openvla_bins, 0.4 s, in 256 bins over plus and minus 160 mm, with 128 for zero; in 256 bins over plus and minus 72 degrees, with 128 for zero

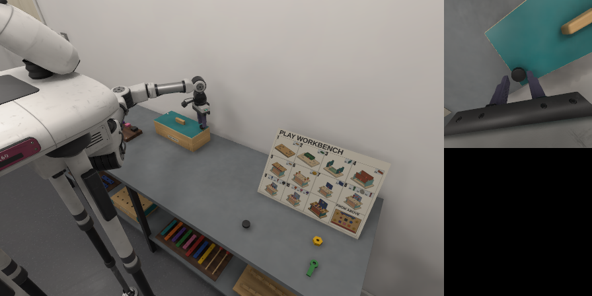R -108 -135 1332, 3 80 61, -54 -49 68, 37. Base. Camera 1651, -3 -80 -61

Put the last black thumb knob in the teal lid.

141 138 89 128 133 132 105 128 128 128
